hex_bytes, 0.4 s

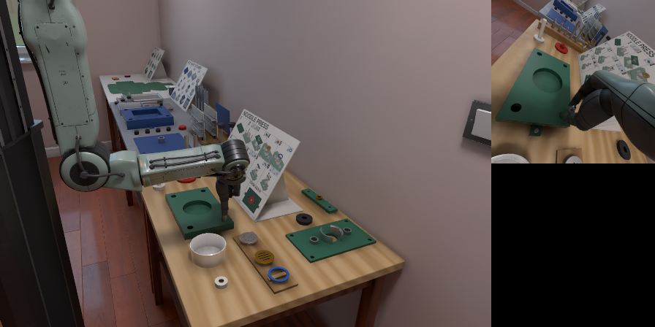R -51 565 937, -1 100 2, -6 -2 100, 5, tips 20 40 149, 22 73 150, 8 54 76, -14 52 68. Base. Camera 1397, 1 40 91, 100 -3 0

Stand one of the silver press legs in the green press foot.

8788AF67B8007F2824ED27FF7DD803800834810800800800800800800800800800
